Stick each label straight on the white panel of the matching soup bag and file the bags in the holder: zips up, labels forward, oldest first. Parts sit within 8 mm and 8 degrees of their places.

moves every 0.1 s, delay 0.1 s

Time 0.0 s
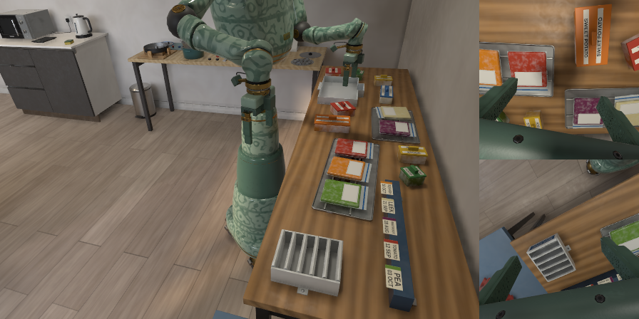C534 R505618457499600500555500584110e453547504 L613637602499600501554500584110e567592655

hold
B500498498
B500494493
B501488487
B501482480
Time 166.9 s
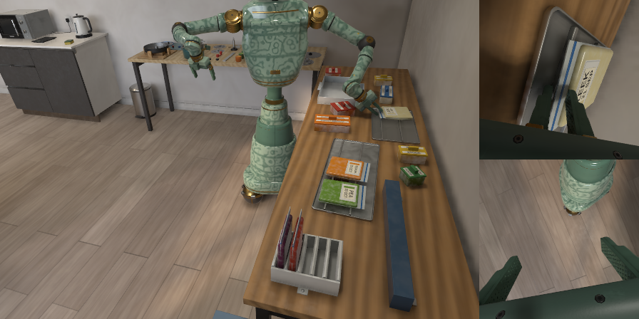C534 R441656692516594531588501452110e406601742 L680707658576564487563423488020e668628715

hold
L500499500500500500480
hold
hold
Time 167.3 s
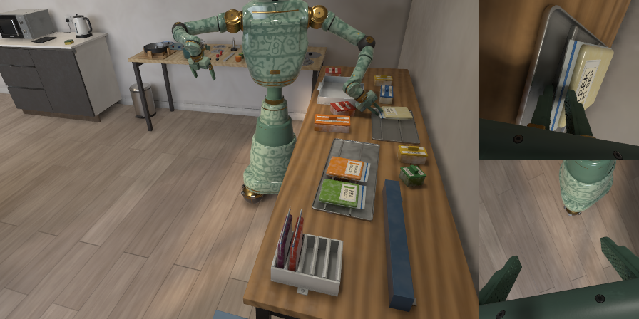C534 R441656692516594531588501452110e406601742 L680707658576564487563423488010e668628715

hold
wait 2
L500494501
L500486501
L503475500
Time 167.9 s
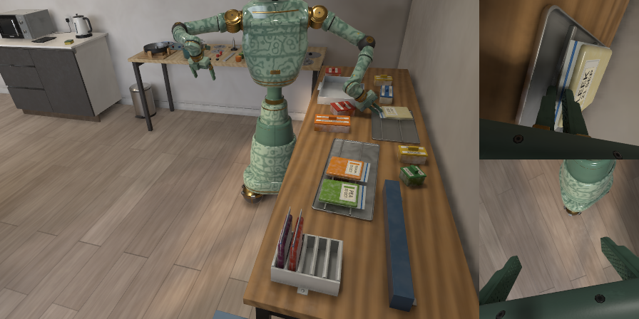C534 R441656692516594531588501452110e406601742 L681704658576563487562423488010e669626716

L508467498499500502500
L517461496500500504500
L523461495501500507500
L527465494502500511500
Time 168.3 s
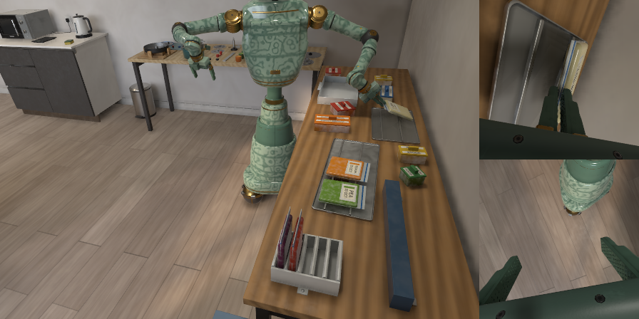C534 R441656692516594531588501452110e406601742 L687687657573567487566426488004e675615721

L527472494504500515500
L525477494504500516500
L522482495504500517500
L519479496504500517500
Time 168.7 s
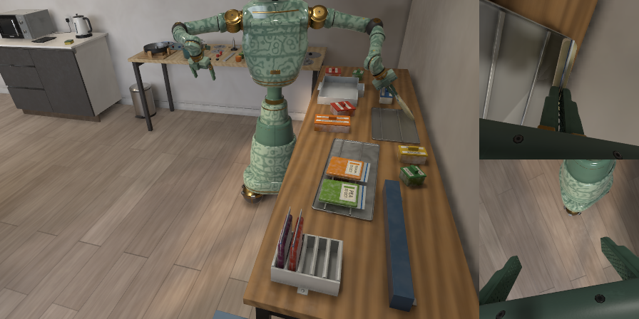C534 R441656692516594531588501452110e406601742 L697679655557581490580442485004e679605727

L517474496504500517500
L515470497504500517500
L513466497503500517500
L511467497503500517500
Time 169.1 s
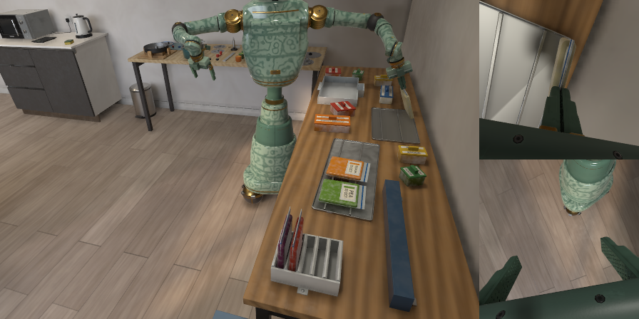C534 R441656692516594531588501452110e406601742 L705666654529596495594470483002e680601728

L510467498504500516500
L509464498503500514500
L509460498502500512500
L507465499502500509500
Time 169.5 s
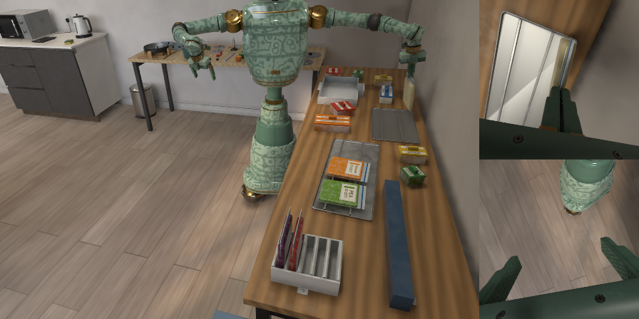C534 R441656692516594531588501452110e406601742 L709652653508600499598492482002e678601720

L504474499501500505500
L502485499
L501494500500500500500
hold
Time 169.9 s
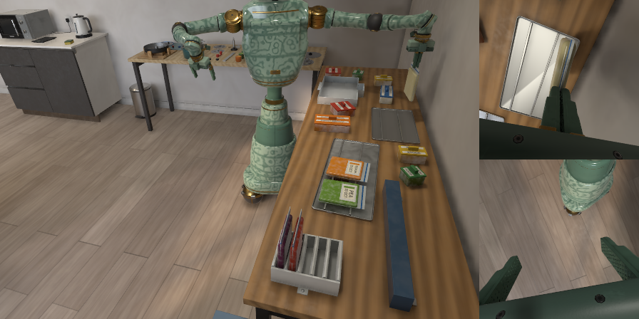C534 R441656692516594531588501452110e406601742 L710643653501600500598499482002e676600716

hold
hold
hold
B502500499
B504500499
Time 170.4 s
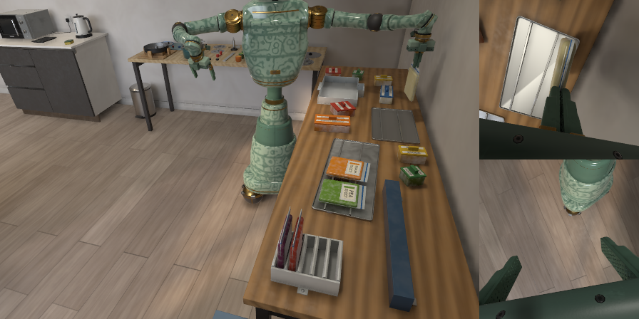C534 R441656692516594531588501452110e406601742 L710643653500600500598500482002e676600715

B505500498
B506500498
B507500497
B508500496
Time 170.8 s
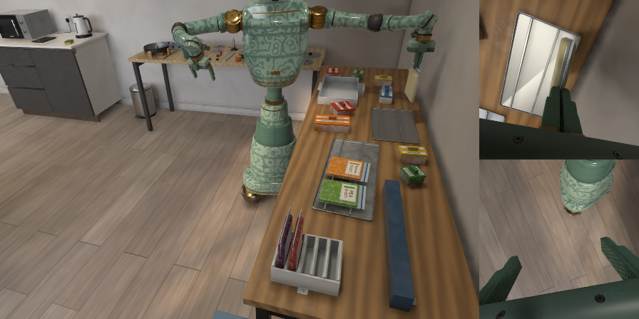C534 R440656689516594531587501451110e406601741 L709643648500600500598500481002e676600712

B510500496
B512500496
B513500495
B514500494
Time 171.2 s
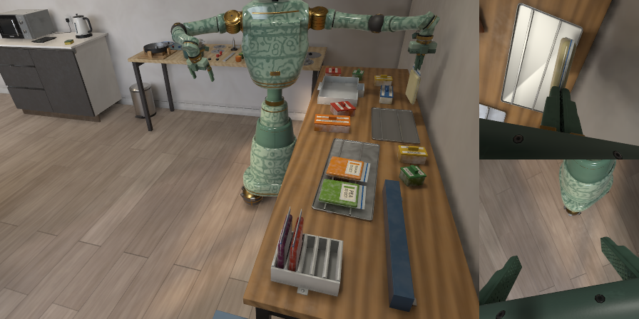C534 R439656686517594530587501450110e405601738 L708643641500600500598500480002e675600705

B515500494
B516500494
B517500493
B518500493
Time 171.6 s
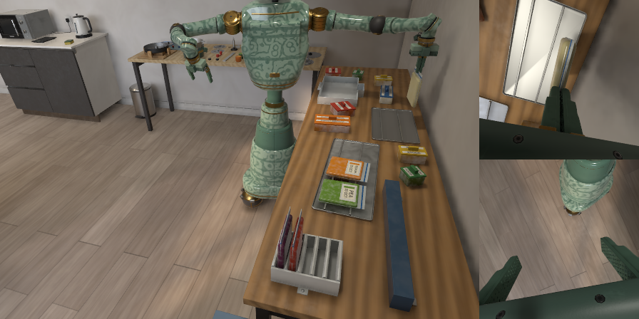C534 R437656681517594530586501448110e404601733 L705643631500600500597500478002e673600696

B520500492
B521500492
B522500491
B522500491
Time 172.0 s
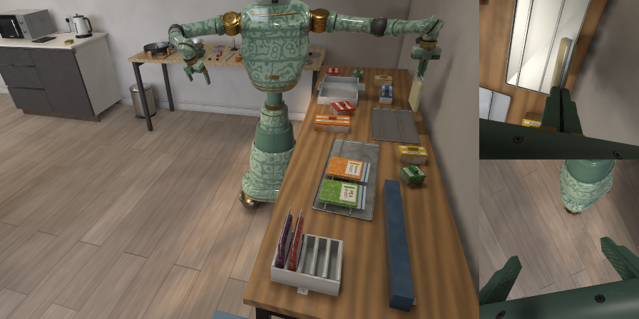C534 R434656674518594530584501446110e403601728 L701643616500600500597500475002e671600683

B523500491
B525500490
B526500490
B527500489
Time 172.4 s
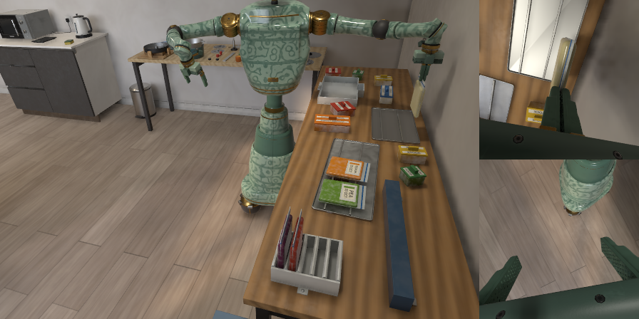C534 R432656667519594529583501444110e401601721 L696643603500600500596500472002e668600669

B528500489
B529499489
B529499489
B529500488
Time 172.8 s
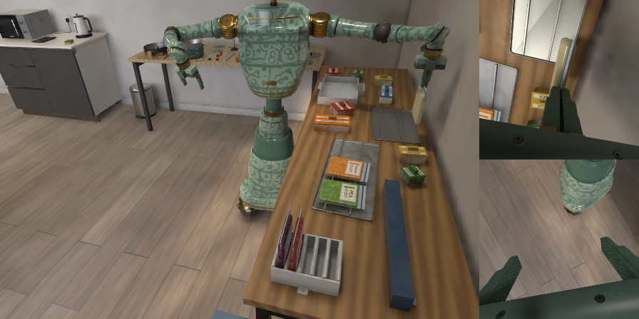C534 R428656659520594528581501441110e399601714 L690643585500600500595500469002e664600652

B530500488
B531500488
B531500488
B532500487
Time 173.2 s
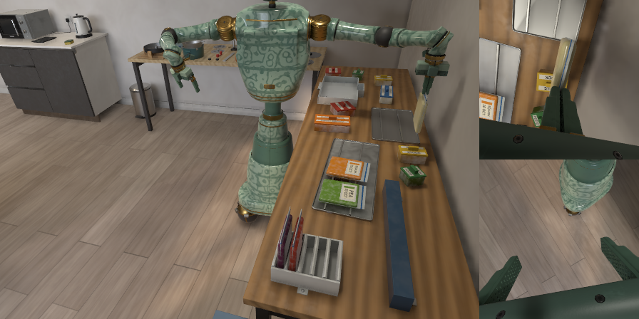C534 R422656648521594528578501438110e397601706 L681643564500600500594500465002e659600634

B533500487
B533500487
B533499487
B533499487
